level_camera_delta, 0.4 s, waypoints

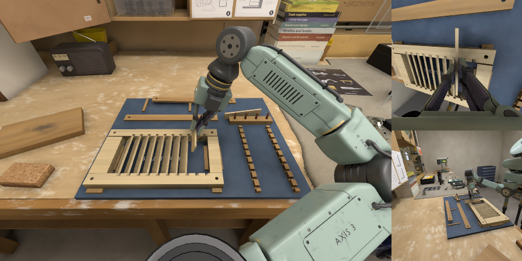R 2 344 376, -34 94 0, 94 34 0, 5. Base. Head 0 44. Camera 434, 0 69 72, 100 0 0

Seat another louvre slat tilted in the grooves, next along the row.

R530504446499499543495 B500500500 E500500
